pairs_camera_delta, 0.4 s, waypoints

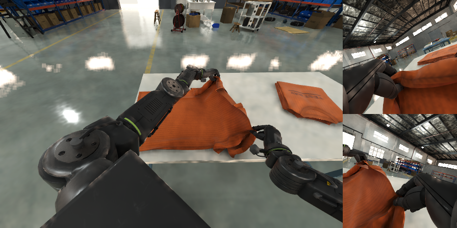R 337 71 471, -7 1 100, 59 -81 5, 0, tips 13 37 105, 19 46 107, 4 45 106, -10 38 102, -23 40 92. L 290 -211 726, 64 49 59, -67 73 11, 0, tips 11 -42 101, 17 -48 105, 2 -49 106, -10 -41 103, -23 -43 92. Base. Head 40 48. Camera 1340, 0 -67 -74

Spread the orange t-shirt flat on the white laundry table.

R: position x=-3 y=+0 z=-3 rotation rx=+0.1 ry=+0.1 rz=-0.1 thumb thumb_x=+5 thumb_y=+38 thumb_z=-26 index index_x=-4 index_y=-25 index_z=-13 middle middle_x=+0 middle_y=-13 middle_z=-8 ring ring_x=+0 ring_y=+1 ring_z=+0 little little_x=+0 little_y=+0 little_z=+0 | L: position x=-1 y=-3 z=+0 rotation rx=+0.1 ry=+0.1 rz=-0.1 thumb thumb_x=+7 thumb_y=-25 thumb_z=-17 index index_x=-1 index_y=+21 index_z=-10 middle middle_x=+2 middle_y=+12 middle_z=-6 ring ring_x=+0 ring_y=-1 ring_z=+0 little little_x=+0 little_y=+0 little_z=+0 | base forward=+25 left=-21 turn_left=+0.0
